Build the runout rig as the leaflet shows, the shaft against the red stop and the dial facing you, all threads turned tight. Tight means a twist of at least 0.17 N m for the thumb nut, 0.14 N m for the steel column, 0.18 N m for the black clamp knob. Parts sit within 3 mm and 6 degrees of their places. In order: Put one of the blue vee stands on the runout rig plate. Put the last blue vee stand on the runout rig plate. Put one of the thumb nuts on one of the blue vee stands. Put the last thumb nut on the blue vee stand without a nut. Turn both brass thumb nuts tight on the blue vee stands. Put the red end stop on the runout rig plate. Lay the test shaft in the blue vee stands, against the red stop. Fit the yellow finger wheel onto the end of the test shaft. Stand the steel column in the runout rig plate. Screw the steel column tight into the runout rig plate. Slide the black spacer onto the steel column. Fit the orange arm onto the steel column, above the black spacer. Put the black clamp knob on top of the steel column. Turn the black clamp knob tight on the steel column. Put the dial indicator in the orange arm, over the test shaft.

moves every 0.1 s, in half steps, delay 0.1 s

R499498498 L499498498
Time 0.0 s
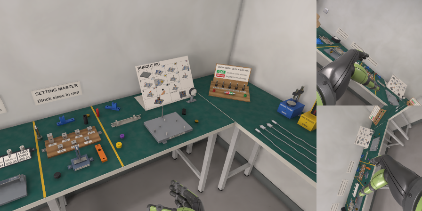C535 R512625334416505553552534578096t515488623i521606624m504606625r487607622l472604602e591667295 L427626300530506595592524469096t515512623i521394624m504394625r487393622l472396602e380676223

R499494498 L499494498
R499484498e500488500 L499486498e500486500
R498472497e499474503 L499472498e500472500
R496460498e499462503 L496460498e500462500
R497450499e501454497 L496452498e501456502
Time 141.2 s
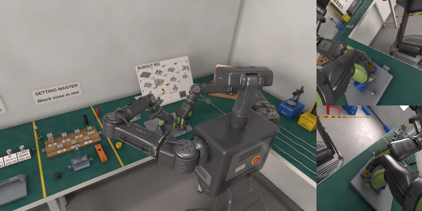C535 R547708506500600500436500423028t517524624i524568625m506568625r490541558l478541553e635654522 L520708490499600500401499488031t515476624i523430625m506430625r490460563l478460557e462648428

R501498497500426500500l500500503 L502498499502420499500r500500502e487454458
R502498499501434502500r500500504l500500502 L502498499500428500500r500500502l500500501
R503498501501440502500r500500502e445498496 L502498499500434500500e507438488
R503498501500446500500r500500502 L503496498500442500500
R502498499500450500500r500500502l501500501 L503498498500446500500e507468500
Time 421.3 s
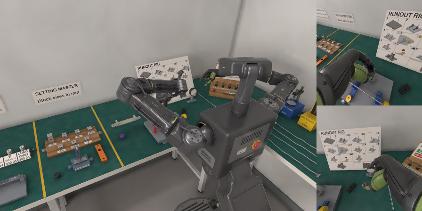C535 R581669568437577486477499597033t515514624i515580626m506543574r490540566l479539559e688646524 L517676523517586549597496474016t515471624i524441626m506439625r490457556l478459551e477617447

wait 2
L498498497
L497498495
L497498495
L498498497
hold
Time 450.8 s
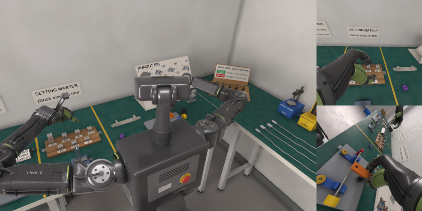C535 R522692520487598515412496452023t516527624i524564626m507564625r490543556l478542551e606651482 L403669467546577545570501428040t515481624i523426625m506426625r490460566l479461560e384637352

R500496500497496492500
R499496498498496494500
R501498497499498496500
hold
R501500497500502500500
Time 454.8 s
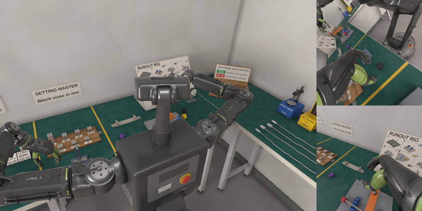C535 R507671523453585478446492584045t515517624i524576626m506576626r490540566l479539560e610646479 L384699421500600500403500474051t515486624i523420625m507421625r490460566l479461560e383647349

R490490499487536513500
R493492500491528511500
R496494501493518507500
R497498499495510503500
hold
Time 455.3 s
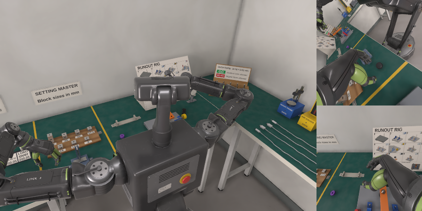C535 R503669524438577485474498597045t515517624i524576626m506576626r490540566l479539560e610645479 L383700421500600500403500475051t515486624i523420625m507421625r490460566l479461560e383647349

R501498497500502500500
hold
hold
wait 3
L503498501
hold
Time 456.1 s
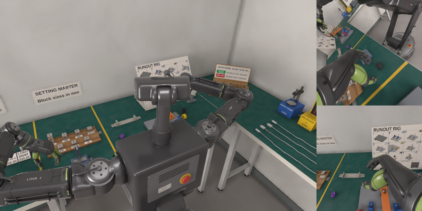C535 R503669524438577486477499597045t515517624i524576626m506576626r490540566l479539560e610645479 L384699421500600500403500475051t515486624i523420625m507421625r490460566l479461560e383647349

hold
hold
L513510494
L524524489
L530538487
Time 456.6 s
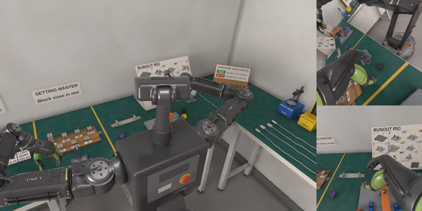C535 R503669524438577486477499597045t515517624i524576626m506576626r490540566l479539560e610645479 L385701420500600500403500475051t515486624i523420625m507421625r490460566l479461560e383647349

L528544488502498499500
L519542492
L508536494
L503530498
L502522499
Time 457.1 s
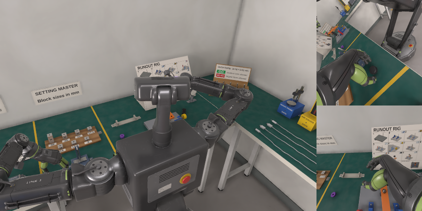C535 R503669524438577486477499597045t515517624i524576626m506576626r490540566l479539560e610645479 L390713418500600501403500474051t515486624i523420625m507421625r490460566l479461560e384650346

L500512500
L500504500
L502500499
hold
hold
L499498496t500495500i500505500m500505500
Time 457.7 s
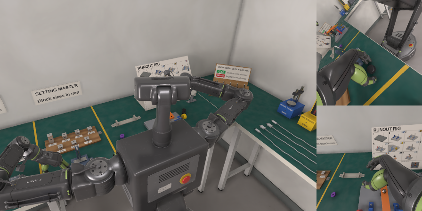C535 R503669524438577486477499597045t515517624i524576626m506576626r490540566l479539560e610645479 L390716419500600501403500474051t515486624i523420625m507421625r490460566l479461560e384651347

L496496493
Lt500495500
Lt500496500i500504500m500504500
Lt500496500i500504500m500504500
Li500504500m500504500
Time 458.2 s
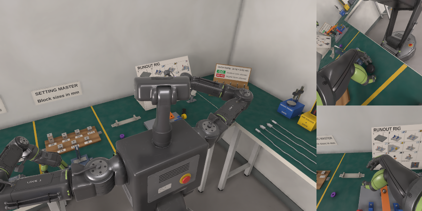C535 R503669524438577486477499597045t515517624i524576626m506576626r490540566l479539560e610645479 L389715418500600501404500474040t515481624i523425625m506426625r490460566l479461560e384651346

Lt500496500i500504500m500504500
Lt500496500i500504500m500504500
Lt500496500i500504500m500504500
Lt500496500i500504500m500504500
Lt500501500i500504500m500499500
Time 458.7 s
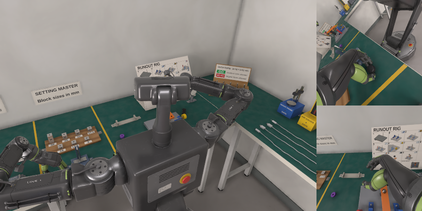C535 R503669524438577486477499597045t515517624i524576626m506576626r490540566l479539560e610645479 L389715418500600501404500474029t515476624i523432625m506432625r490460566l479461560e384651346

Li500504500m500499500
Lt500495499i500501500m500502499
Lt501488498i500502499m500505499r500500497l501499498
L502494499t501491498i500500499m500504499
L502486499i499502499r500500497l501500497
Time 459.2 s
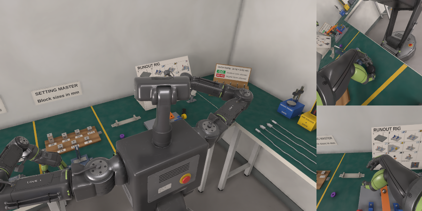C535 R503669524438577486477499597045t515517624i524576626m506576626r490540566l479539560e610645479 L389715418500600501403500474027t515475624i524434625m506433625r490460565l479461559e384651346

L504462502500498500500t500493498i499504499m500505498r500500497l500500497
L508436504500494500500t500491498i499505499r500500497
L518416512500486500500r500500497l501500498
L527406518498478501500r500500497l501499498
L530404521498474501500t500490498l500499498
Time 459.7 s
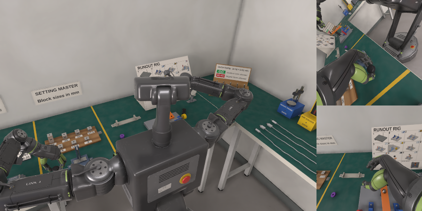C535 R503669524438577486477499597045t515517624i524576626m506576626r490540566l479539560e610645479 L391703420500600501405501468026t516474624i523434625m507433625r490460561l479461555e384649344

L532406522500474500500e504482495
L537410526500472500500r500499498l500500498e501476504
L545418535500472500500
L559438545500470500500
L571458553500470500500r499499499l500499499
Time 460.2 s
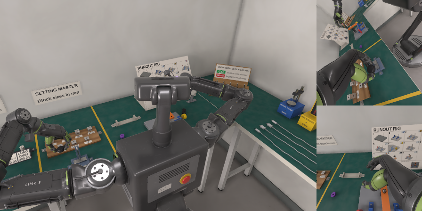C535 R503669524438577486477499597045t515517624i524576626m506576626r490540566l479539560e610645479 L399680426500600500415500448025t516474624i523434625m507433625r490460558l479460553e385644345

L578478559502472499500m499506499
L579492561502474499500t500489498i500505499r499499499
R502498499 L580498560502474499500t500488497i499506499m500507498r500498499l500499499e497466553
L580500560502474499500t500487497e500460562
L580500560502474499500t500486496i499507498m500508497e504460572
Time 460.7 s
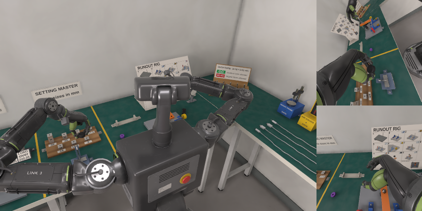C535 R503669524438577486477499597045t515517624i524576626m506576626r490540566l479539560e610645479 L422672444500600500433500425025t515473624i524434625m506433625r490458556l478459551e383637357

L580500560502474499500e510454577
L581500561502474499500
L580500560500474500500
L579504561501474502500
L576508560503474501500e544450591
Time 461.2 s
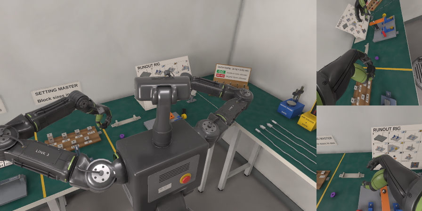C535 R503669524438577486477499597045t515517624i524576626m506576626r490540566l479539560e610645479 L444672461500600500453500412025t515473624i524434625m506433625r490457556l478458551e387624379

L566514549502478499500e546458580
L555518540502480499500e543472568
L539516529502484499500e533482550
L524510518502490499500e522492533
L513504508
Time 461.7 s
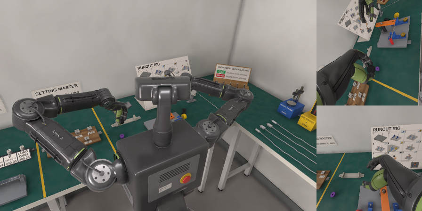C535 R504669524437577486477499597045t515517624i524576626m506576626r490540566l479539560e610645479 L461676474500600500471500404025t515473624i524434625m506433625r490457556l478458551e398614400

L506502501500498500500
hold
L499498498
hold
hold
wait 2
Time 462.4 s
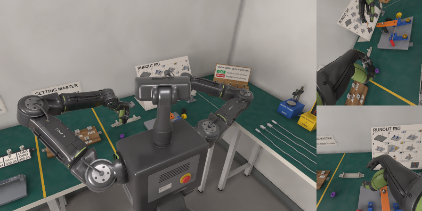C535 R503669524437577486477499597045t515517624i524576626m506576626r490540566l479539560e610645479 L463677476500600500474500404025t515473624i524434625m506433625r490457556l478458551e400613403

L498498497
L497498495
hold
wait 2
B500498500
B502491500
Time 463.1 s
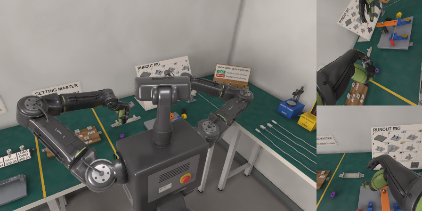C535 R503669524437577486477499597045t515517624i524576626m506576626r490540566l479539560e610645479 L463677476500600500474500404025t515473624i524434625m506433625r490457556l478458551e400613402

Lt502486497m500508497 B504481500
B506470501
B508462501
B509455501
B510449500
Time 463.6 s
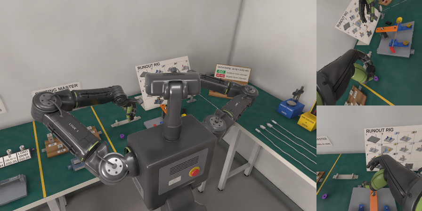C535 R512669532438577486477499597045t515517624i524576626m506576626r490540566l479539560e619645487 L471677483500600501474501403025t516474624i524434625m506434625r490457556l478458551e410613411

B511445501
B512443501
B512443501
B511444500
B511447501
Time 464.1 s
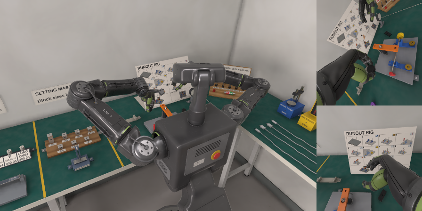C535 R538669554437577486476499597045t515517624i524576626m506576626r490540566l479539560e642645508 L498677506500600500474500403025t516474624i524434625m506434625r490457556l478458551e433613430

Lt500486496 B510451501
R497496495500500500500 B509458501
B507466500
B505475500
B503484500
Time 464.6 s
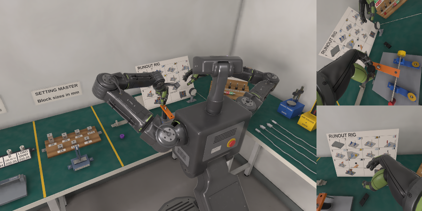C535 R556669571437576485476499597045t515517624i524576626m506576626r490540566l479539560e661645525 L516677522499600500474500403025t516474624i524434625m506434625r490457556l478458551e452614446

hold
hold
hold
hold
hold
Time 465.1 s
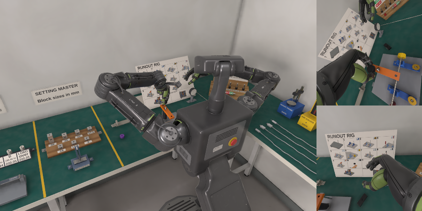C535 R557669571438577485476499597045t515517624i524576626m506576626r490540566l479539560e664645528 L517677523500600501474501403025t516474624i524434625m506434625r490457556l478458551e455614449

hold
hold
hold
hold
hold
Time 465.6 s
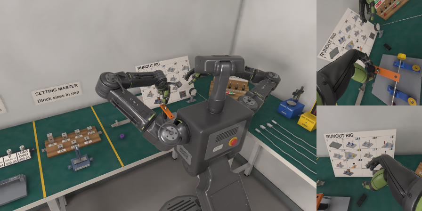C535 R558669572437577485476499597045t515517624i524576626m506576626r490540566l479539560e665645528 L518677523500600500474500403025t516474624i524434625m506434625r490457556l478458551e455613450

L504508499
L507518500502500499500t499486497
L504524499
L501524497
L499514496
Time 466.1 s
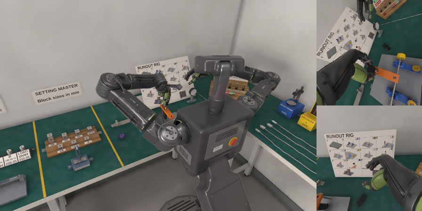C535 R558669572437577485476499597045t515517624i524576626m506576626r490540566l479539560e665645528 L518682524500600501474501403025t515474624i524435625m506434625r490457556l478458551e455615451

hold
hold
L500502500
L500508500503500501500
L501512497
L501514497
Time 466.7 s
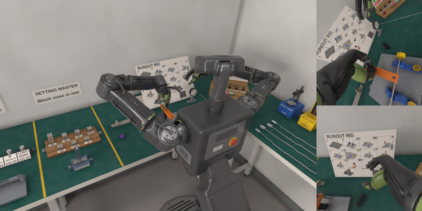C535 R558669572437577485476499597045t515517624i524576626m506576626r490540566l479539560e665645528 L519684524500600502474502403025t515474625i524435625m506434625r490457556l478458551e455616452

L499512498
Lt501485496m500508497
L498502497
L498500494
L499500496
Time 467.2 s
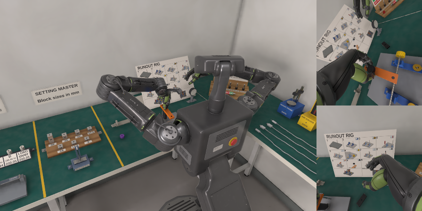C535 R558669572437577485476499597045t515517624i524576626m506576626r490540566l479539560e665645528 L519687524500600502474502403025t515474624i524435625m507434625r490457556l478458551e455618453

L502502499
L499502498
L499504498
hold
L498506497
hold
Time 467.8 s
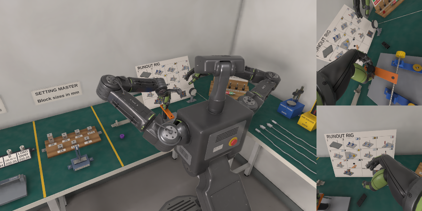C535 R558669572437577485476499597045t515517624i524576626m506576626r490540566l479539560e665645528 L519687524500600502474502403025t515474624i524435625m507434625r490457556l478458551e455618453

Lt502486496
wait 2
L499494496
L499486496e504488495
L501486497e505488497
L501488497
hold
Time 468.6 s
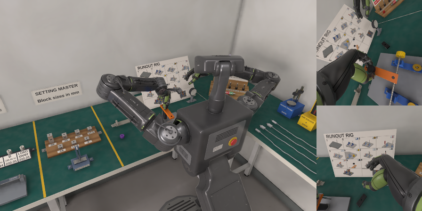C535 R558669572437577485476499597045t515517624i524576626m506576626r490540566l479539560e665645528 L519687524500600502474501403025t515474624i524434625m507434625r490457556l478458551e455617453

hold
hold
hold
hold
hold
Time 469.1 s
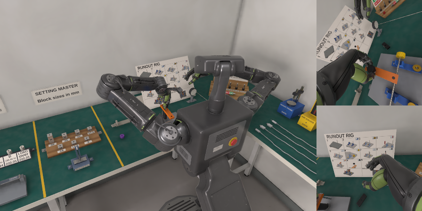C535 R558669572437577485476499597045t515517624i524576626m506576626r490540566l479539560e665645528 L519685524500600502474502403025t516474624i524435625m507434625r490457556l478458551e455617453

L499490496
L499486496498500501500
L498488497
hold
hold
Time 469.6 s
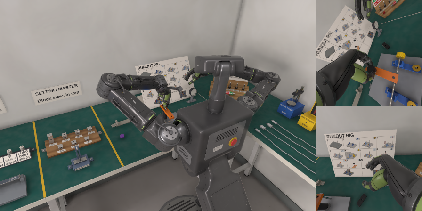C535 R558669572437577485476499597045t515517624i524576626m506576626r490540566l479539560e665645528 L519684524499600501474501403025t516474624i524435625m507434625r490457556l478458551e456616452

hold
L498500497
L496502498503500501500
L497502499
L497502499500500500500
L499502496
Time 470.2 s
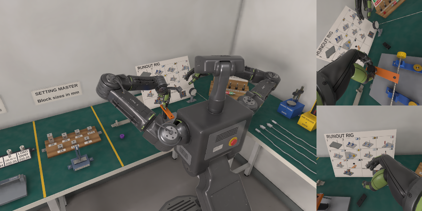C535 R558669572437577485476499597045t515517624i524576626m506576626r490540566l479539560e665645528 L518684524499600502474502403025t516474624i524435625m507434625r490457556l478458551e455616452

L500502493
L502502496
hold
L500500500
L497500499
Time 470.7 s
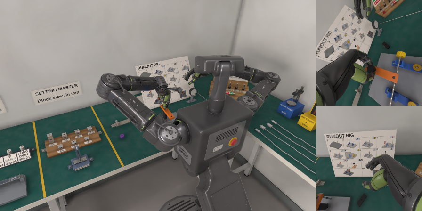C535 R558669572437577485476499597045t515517624i524576626m506576626r490540566l479539560e665645528 L518685524499600502474501403025t516474624i524435625m507434625r490457556l478458551e455616453

hold
L498500497
L499500496
hold
hold
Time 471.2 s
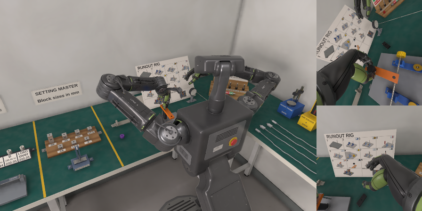C535 R558669572437577485476499597045t515517624i524576626m506576626r490540566l479539560e665645528 L518685524499600502474502403025t516474624i524435625m507434625r490457556l478458551e455617453

L498502497
L498504497499500498500
L499504498496500498500
L499504498497504499500
L499502496500530500500
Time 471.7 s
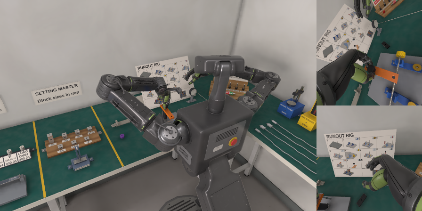C535 R558669572437577485476499597045t515517624i524576626m506576626r490540566l479539560e665645528 L518686524500600501474501403025t516474624i524434625m507434625r490457556l478458551e455617453

L499498496499556498500
L498496497499568498500
L498498497502570499500
L498496497502574499500
L499496498500580500500t499486497
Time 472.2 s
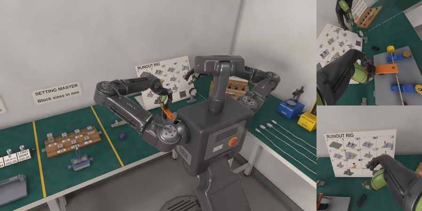C535 R558669572437577485476499597045t515517624i524576626m506576626r490540566l479539560e665645528 L518687524500600500433500426025t517473624i524434625m507434625r490457556l478458551e450627453

L499498498500584500500
L499496498501586497500
L499496498501588497500e535536556
L501496497500588500500
L501496497501586502500
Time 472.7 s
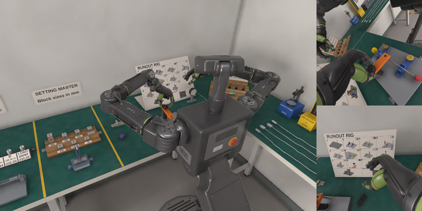C535 R558669572437577485476499597045t515517624i524576626m506576626r490540566l479539560e665645528 L518687524501600500400501496024t517473624i524434625m507434625r490457556l478458551e454642464

L499496498500586500500t498486497m500509497e560510561
L498498497500586500500
L501498497500586500500e568494551
L501496497500578500500
L499496498501546502500
